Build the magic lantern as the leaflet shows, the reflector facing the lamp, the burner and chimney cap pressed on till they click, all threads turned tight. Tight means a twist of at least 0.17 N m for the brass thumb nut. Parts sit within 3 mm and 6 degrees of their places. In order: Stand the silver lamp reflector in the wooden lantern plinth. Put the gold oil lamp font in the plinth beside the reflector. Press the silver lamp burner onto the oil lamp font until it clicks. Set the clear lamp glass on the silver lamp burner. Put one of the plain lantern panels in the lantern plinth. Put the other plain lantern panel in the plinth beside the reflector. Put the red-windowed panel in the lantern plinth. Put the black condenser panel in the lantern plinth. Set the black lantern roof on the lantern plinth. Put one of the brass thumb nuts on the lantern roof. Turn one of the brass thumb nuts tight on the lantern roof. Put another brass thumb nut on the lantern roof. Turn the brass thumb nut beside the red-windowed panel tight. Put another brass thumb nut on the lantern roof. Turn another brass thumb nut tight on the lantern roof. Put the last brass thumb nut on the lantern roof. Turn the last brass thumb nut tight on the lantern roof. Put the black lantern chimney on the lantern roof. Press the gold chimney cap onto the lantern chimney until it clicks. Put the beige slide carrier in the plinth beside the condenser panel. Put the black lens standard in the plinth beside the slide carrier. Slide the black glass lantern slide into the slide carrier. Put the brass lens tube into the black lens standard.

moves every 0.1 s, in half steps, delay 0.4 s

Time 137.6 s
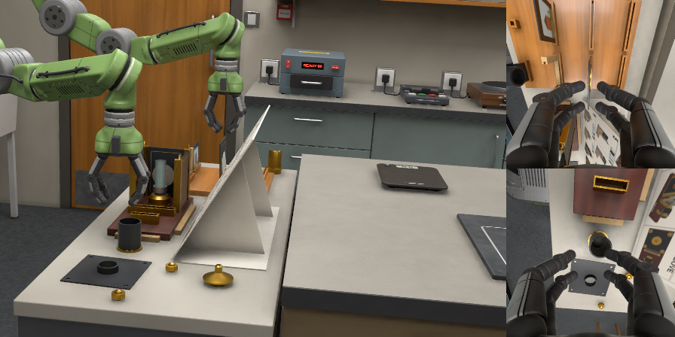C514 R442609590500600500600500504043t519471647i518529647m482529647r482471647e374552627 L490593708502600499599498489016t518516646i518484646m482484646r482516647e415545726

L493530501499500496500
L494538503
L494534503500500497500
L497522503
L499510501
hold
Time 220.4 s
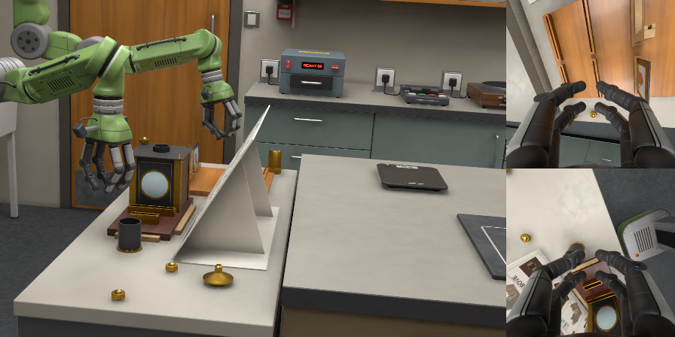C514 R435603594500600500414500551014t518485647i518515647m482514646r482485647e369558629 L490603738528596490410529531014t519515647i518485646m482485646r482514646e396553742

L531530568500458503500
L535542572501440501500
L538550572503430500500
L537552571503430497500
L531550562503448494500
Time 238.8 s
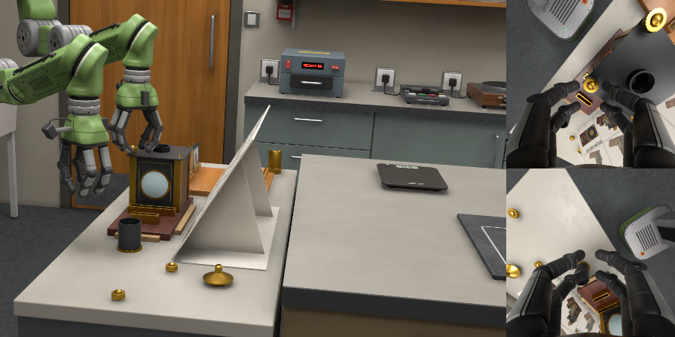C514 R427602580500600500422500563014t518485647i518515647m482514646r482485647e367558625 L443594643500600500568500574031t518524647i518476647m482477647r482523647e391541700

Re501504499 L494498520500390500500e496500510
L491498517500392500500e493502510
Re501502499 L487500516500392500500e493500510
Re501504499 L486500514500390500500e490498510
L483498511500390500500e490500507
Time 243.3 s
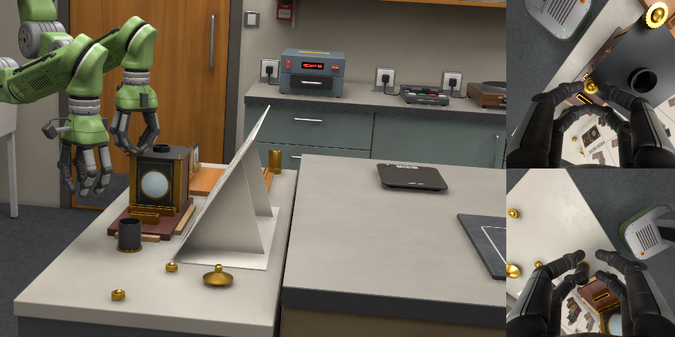C514 R427602580500600500422500563014t518485647i518515647m482514646r482485647e367558625 L441595642500600500593500536018t518517646i518483646m482495642r482506643e391553698

L484498513500612500500
L487500516500608500500
L491498514500590500500
L494498511500566500500
L496498507500536500500
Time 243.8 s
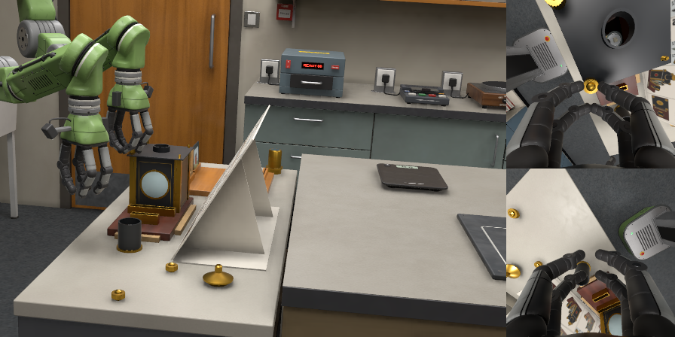C514 R427602580500600500422500563014t518485647i518515647m482514646r482485647e367557625 L436595643500600500577500436018t518517646i518483646m482495642r482506643e388556700

L499498504500512500500
Lt500486495i500518493m500506497r500494497
Lt500489496i500515495m500503499r500497499
Lt500491497i500512496
Lt500497499i500505499m500501500r500499500
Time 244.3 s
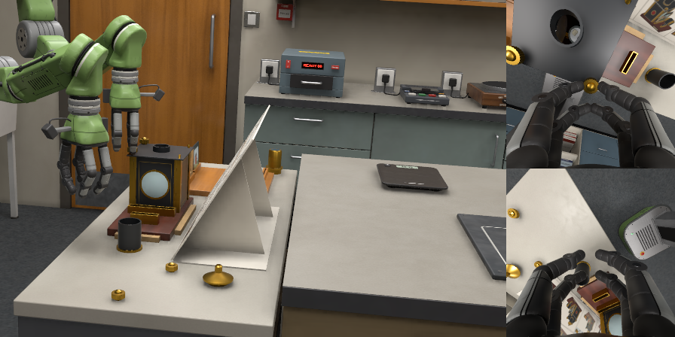C514 R427602580500600500422500563014t518485647i518515647m482514646r482485647e367557625 L435595645500600500524500403018t518517646i518483646m482495642r482506643e388559701

Lt500501500i500500499m500500499r500500499
L497500503500496500500t500501500i500499500m500499500r500501500
Re501502499 L499500501500490500500t500502500i500499500m500498500r500501500e500488500
L499498499500474500500t500502500i500498500m500498500r500502500
L500494494500452500500t500505500i500495500m500492501r500508501
L503494492500424500500m500488502r500511502
L509490489500402500500t500502500i500498500m500488503r500511503
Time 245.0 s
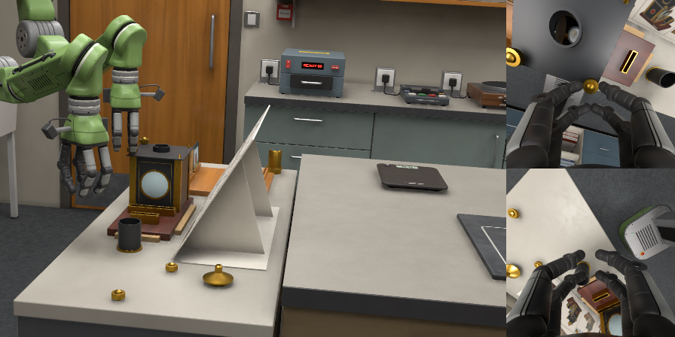C514 R427602580500600500422500563014t518485647i518515647m482514646r482485647e367557625 L435595645500600500526500404022t518519647i518481647m482493643r482508643e388557701

L511494492500394500500m500491502r500508502
L514496494499390499500
L514498497499390499500m500497501
L516498501500392500500r500502501
L514498506500392500500
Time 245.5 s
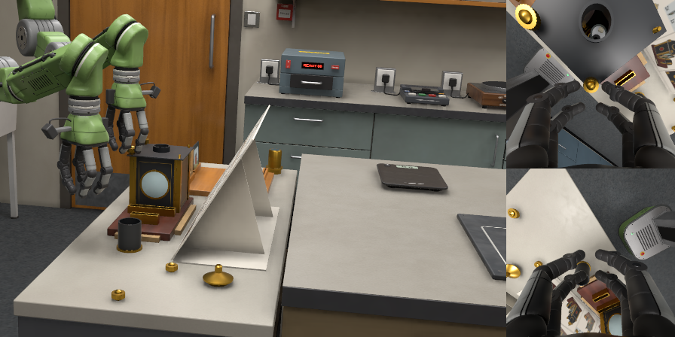C514 R427602580500600500422500563014t518485647i518515647m482514646r482485647e367557625 L437594643499600500580501440031t518524647i518476647m482481645r482520645e389551699

L514498509499390499500
L511498511500390500500
L510498513500392500500
L507498516500392500500
L504498518500392500500
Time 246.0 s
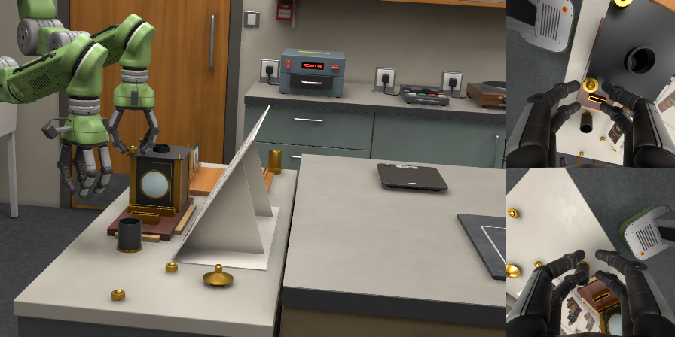C514 R427602580500600500422500563014t518485647i518515647m482514646r482485647e367557625 L441594642500600500592500540031t518523647i518477647m482477647r482524647e391545700

L501498518500390500500
L497498520501390499500e494496511
L494498520500392500500
L490500518500392500500
L487498516500390500500e491494511
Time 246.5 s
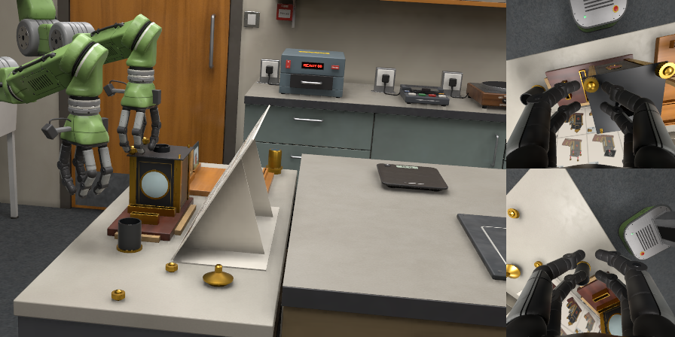C514 R427602580500600500422500563014t518485647i518515647m482514646r482485647e367557625 L444594646499600500512500599031t518523647i518477647m482477647r482524647e391540702

Re501502499 L486498514500390500500e490500510
Re501504499 L484498510500392500500e489498508
L482500507500392500500e489502506
Re501504499 L482500504500390500500e490502504
L480498500500390500500e493502501
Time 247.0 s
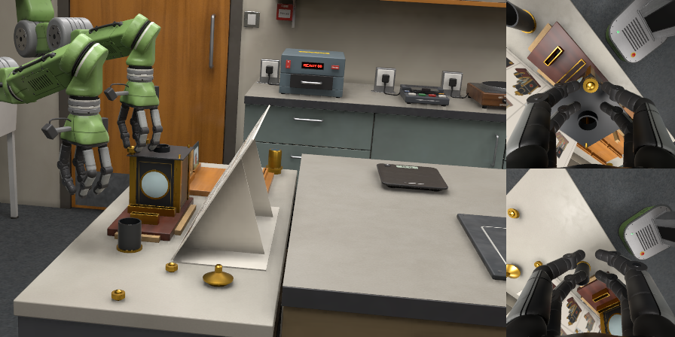C514 R427602580500600500422500563014t518485647i518515647m482514646r482485647e367558625 L442594650500600500420500560031t518523647i518477647m482477647r482524647e388539706

L482500496500390500500e493502499
L484502493500394500500e496504496
L489504494500410500500e499498496
Re501500499 L490504496500430500500e499494496
L493502496500456500500
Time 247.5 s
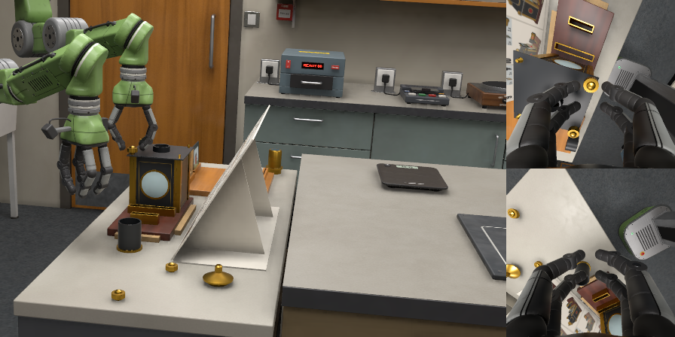C514 R427602580500600500422500563014t518485647i518515647m482514646r482485647e367558625 L437594651500600500408500461031t518523647i518477647m482477647r482524647e385539707

L496500499500476500500t500496500i500503500m500503500r500497500
Lt500491500i500509500m500508500r500491500
L497498503500498500500t500498499i500503499m500502499r500497499
Lt500494498i500510497m500510497r500490497
Lt500488495i500516493m500515494r500485494
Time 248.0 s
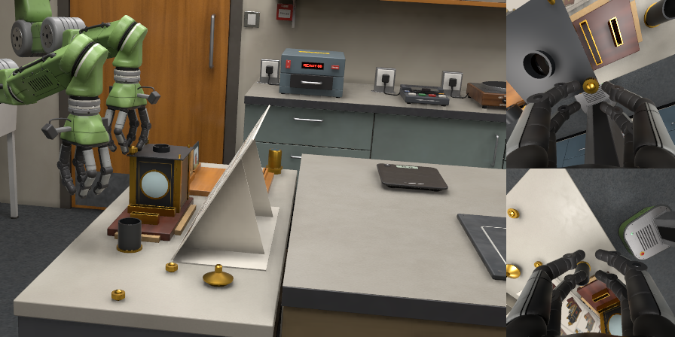C514 R427602580500600500422500563014t518485647i518515647m482514646r482485647e367558625 L435595649500600500452500412030t518523647i518477647m482477647r482524647e384538706

Lt500485494i500521491m500520492r500481492
Lm500513494
L499498501500504500500t500485494i500521491m500509496r500491496
L500498506500522500500i500521492m500508497
L503498508499544499500
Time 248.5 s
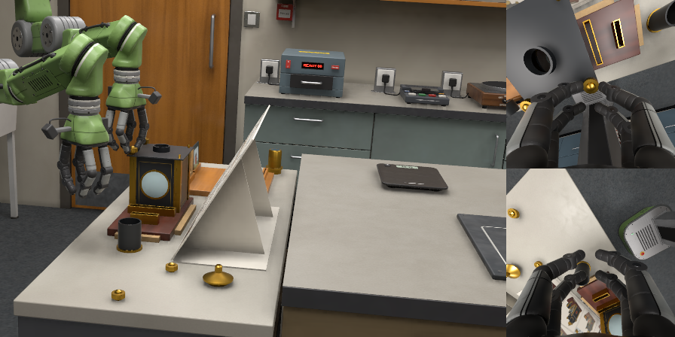C514 R427602580500600500422500563014t518485647i518515647m482514646r482485647e367558625 L435595649500600500454500411019t518517646i518482646m482492642r482508643e384538706

L507498510499574499500
L510498513500600500500
Re500490500 L513498510500610500500e511524497
L516498507500612500500
L517498503500612500500
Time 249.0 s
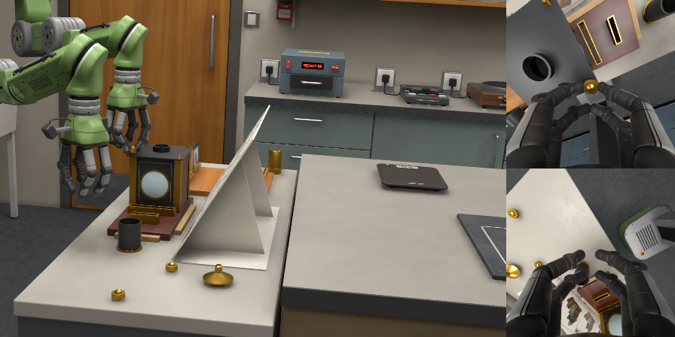C514 R427602580500600500422500563014t518485647i518515647m482514646r482485647e367558625 L436595649500600500434500425018t518517646i518483646m482494642r482506642e384540707

L516498499500612500500
L514498494500612500500
L513498493500612500500
Re501498499 L510498490499610501500e514518486
L507498487500610500500
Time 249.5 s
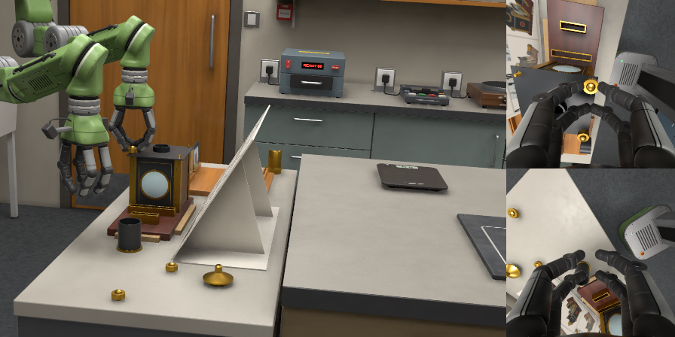C514 R427602580500600500422500563014t518485647i518515647m482514646r482485647e367557625 L440595651500600500402500520018t518517646i518483646m482494642r482506642e388545706

L503498486499612499500
L500498483499614499500
L496498484500612500500
L493498484500612500500
L489500486500612500500
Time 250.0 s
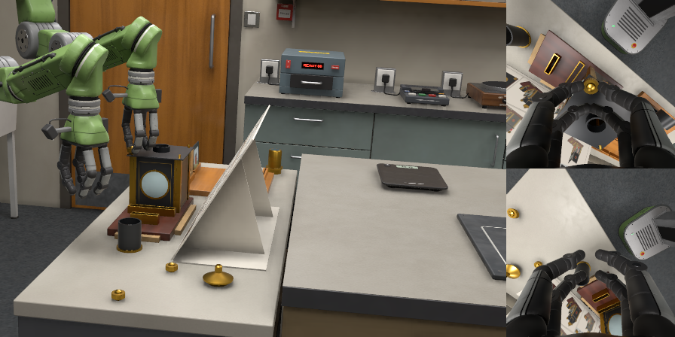C514 R427602580500600500422500563014t518485647i518515647m482514646r482485647e367557626 L444595648500600500470499595018t518517646i518483646m482494642r482506642e391549702

L486498489500612500500
L483498491500610500500
L482498496500610500500
L482498499499612501500
L480498503499612501500
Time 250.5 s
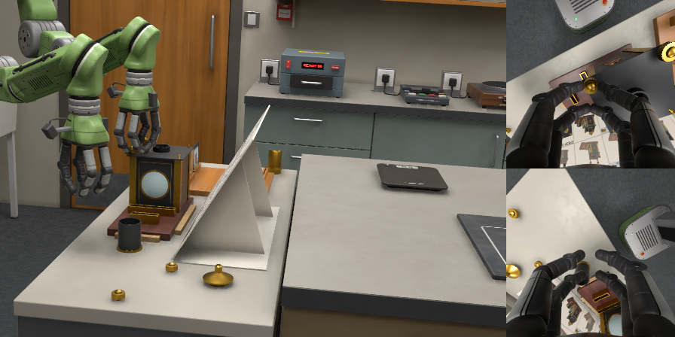C514 R427602580500600500422500563014t518485647i518515647m482514646r482485647e367557626 L442595643500600500570500571018t518517646i518483646m482494642r482506642e392552699

L480498506500612500500e492508503
Re501500499 L483500508500610500500e489496508
Re501504499 L484500513500612500500e489496511
L486498514500608500500
L490498513500590500500
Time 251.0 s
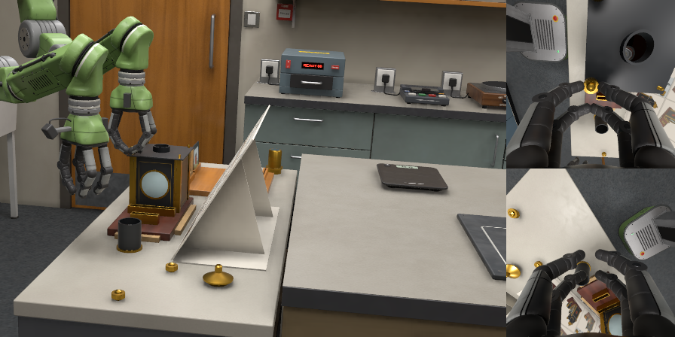C514 R427602580500600500422500563014t518485647i518515647m482514646r482485647e367557626 L438595642500600500596500473018t518517646i518483646m482494642r482506642e390556699

L494500511500568500500
L496498507500536500500
L497498503500512500500
L497500503500502500500
hold
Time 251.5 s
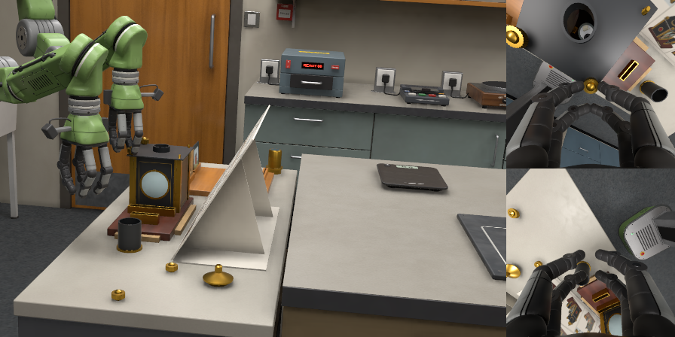C514 R427602580500600500422500563014t518485647i518515647m482514646r482485647e367557625 L435596645500600500534500406018t518516646i518483646m482494642r482506642e387557701

Lt500489496i500516494m500506498r500493498
Lt500496499i500506498m500502499r500498499
Lt500501500i500499500m500499500r500501500
L499498501500496500500t500501500i500499500
L499498501500490500500t500501500i500498500m500498500r500502500
L500498497500474500500t500502500i500498500m500498500r500502500
L500496494500452500500t500505500i500495500m500492501r500508501
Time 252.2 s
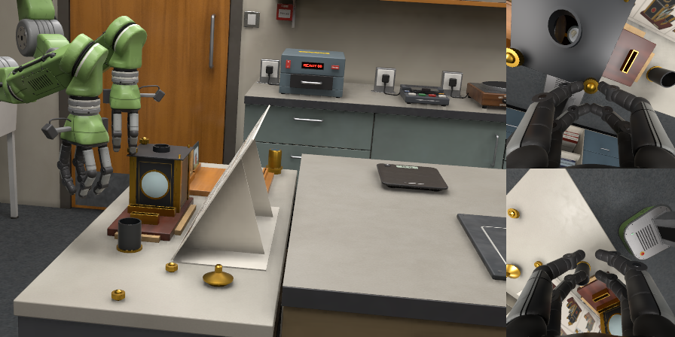C514 R427602580500600500422500563014t518485647i518515647m482514646r482485647e367557625 L435596645500600500524500403019t518517647i518482646m482494642r482506643e387557701

L504492493499422499500t500505500i500496500m500489503r500511503
L509492492499400499500t500502500i500498500m500489503r500511503
L511494492500394500500m500492503r500508503
L513496493500392500500
L514498497500390500500m500497501r500503501
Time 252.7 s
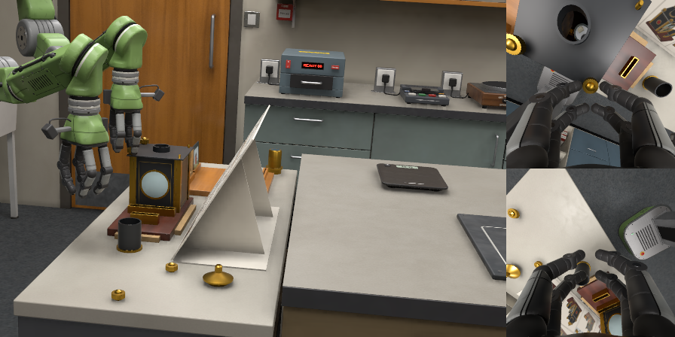C514 R427602580500600500422500563014t518485647i518515647m482514646r482485647e367557625 L435595644500600500559500419030t518523647i518477647m482486644r482514644e388555700

L516498501499390499500
L514498506499392499500
L514498509500392500500m500499500
L513498510500392500500
L510498513500392500500
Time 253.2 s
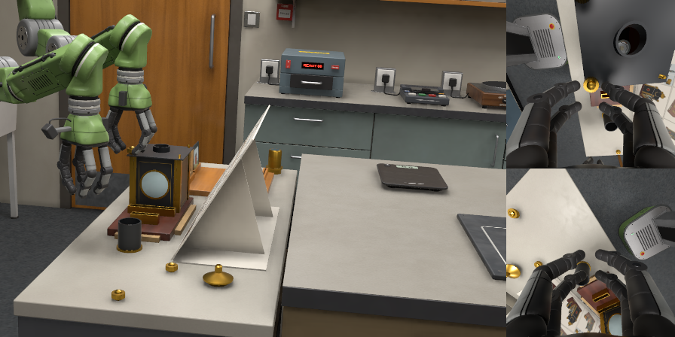C514 R427602580500600500422500563014t518485647i518515647m482514646r482485647e367557625 L439594642500600500600500499031t518523647i518477647m482478647r482522647e390548699

L506498517500390500500
L504498518499390499500
L501498518500392500500
L497498520500392500500
L494498520500390500500
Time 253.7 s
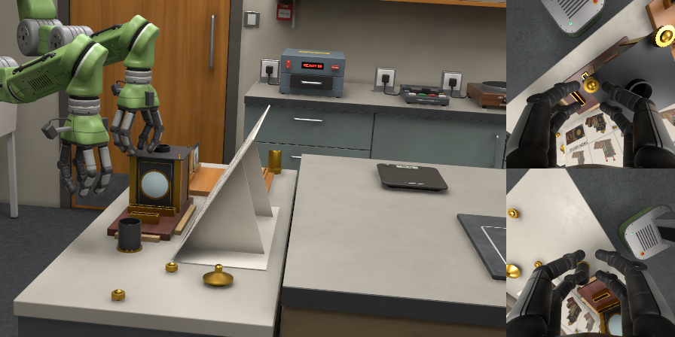C514 R427602580500600500422500563014t518485647i518515647m482514646r482485647e367557625 L443594644499600500551500586031t518523647i518477647m482477647r482523647e391542701

L491500520500390500500e493500510
Re501504499 L487500516500392500500e491502508
L484498513500392500500e491504508
Re501502499 L484498510500390500500e490498507
L482500507500390500500e491502506
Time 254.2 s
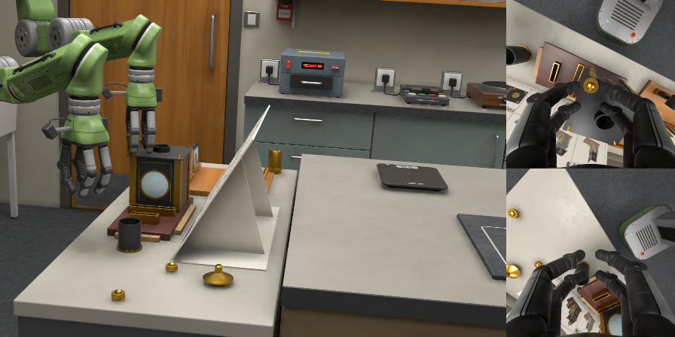C514 R427602580500600500422500563014t518485647i518515647m482514646r482485647e367557625 L443594649500600500451500587031t518523647i518477647m482477647r482523647e389539705

L480498503500390500500e492500503
L480498500500392500500e493504501
L483502497500390500500e493506499
L486504494500394500500e496500496
Re501500499 L487502493500410500500e499492496
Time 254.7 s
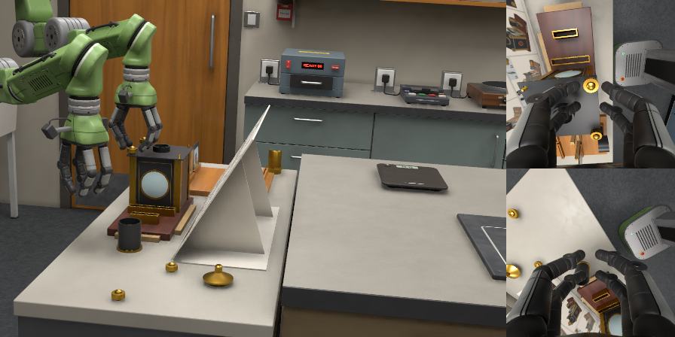C514 R427602580500600500422500563014t518485647i518515647m482514646r482485647e367558625 L439594651500600500400500502031t518523647i518477647m482477647r482523647e386539707

Re501504499 L489502494500428500500e499492496
L493502496500456500500e500498497
L497500500500478500500t500497500i500503500m500503500r500497500e503502497
Re503486500 Lt500491500i500509500m500509500r500491500
L497498503500498500500t500498499i500502499m500502499r500497499
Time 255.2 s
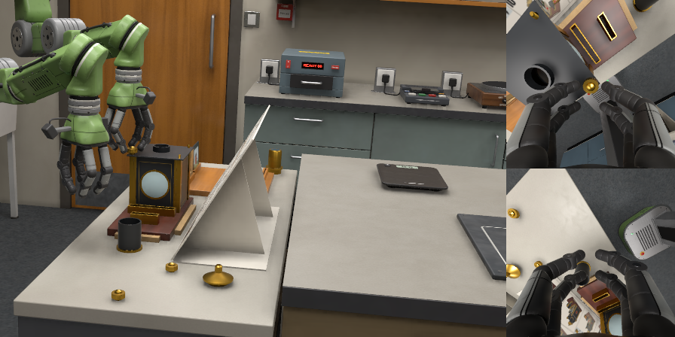C514 R427602580500600500422500563014t518485647i518515647m482514646r482485647e367558625 L435595649500600500440500420031t518523647i518477647m482477647r482523647e384539707

Lt500494498i500510497m500510497r500490497
Lt500489496i500517494m500515494r500485494
L499498501t500485494i500522491m500520492r500481492
Lm500513494
L499498501499504499500t500485494i500522491m500509496r500490496
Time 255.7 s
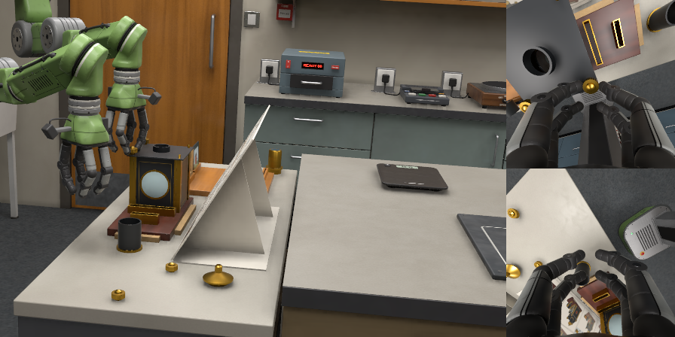C514 R427602580500600500422500563014t518485647i518515647m482514646r482485647e367558625 L435596649500600500454500411022t518519646i518481646m482482646r482517646e384539706

L500498506499522499500r500491496
L503498508500544500500
L507498510500574500500
L511498511500600500500
L513498510500610500500e511520497
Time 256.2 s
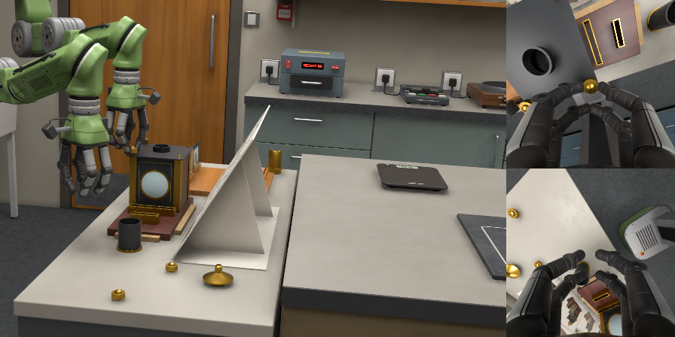C514 R427602580500600500422500563014t518485647i518515647m482514646r482485647e367558625 L435596649500600500451500413018t518516646i518483646m482494642r482505642e384539707

Re501492499 L516498507500612500500e514522494
Re500488500 L516498501500612500500e516520493
L516498499500612500500
L514498494499612501500
L511498492499612501500
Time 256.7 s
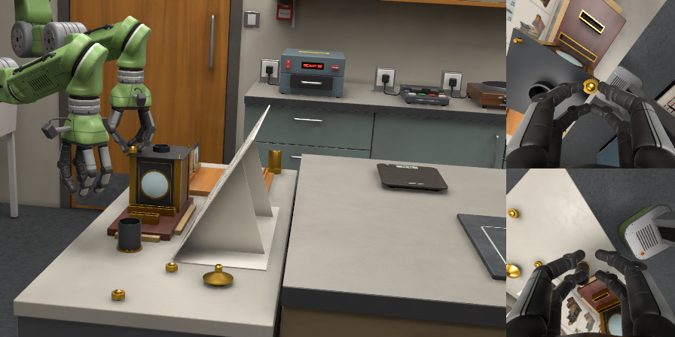C514 R427602580500600500422500563014t518485647i518515647m482514646r482485647e367557625 L438596651500600500403500478018t518516646i518483646m482494642r482505642e386544707

L509498489499612499500
L506498486499610499500
L503498486500612500500
L500498483500612500500
L496498484500612500500
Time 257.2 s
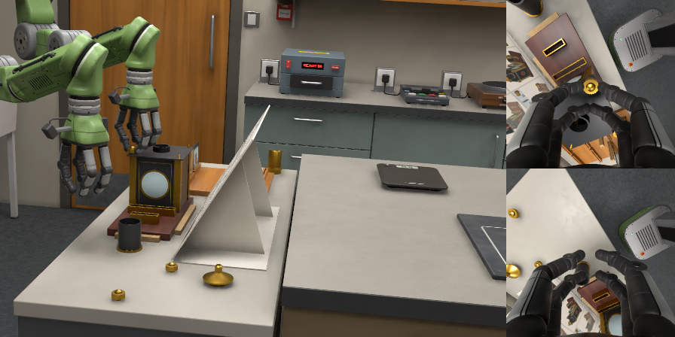C514 R427602580500600500422500563014t518485647i518515647m482514646r482485647e367557626 L443596650500600500434500575018t518517646i518483646m482494642r482505642e390547704

L492498486500612500500
L487498487500612500500
L486498489499610501500
L483498491499612501500
L482498496499612499500
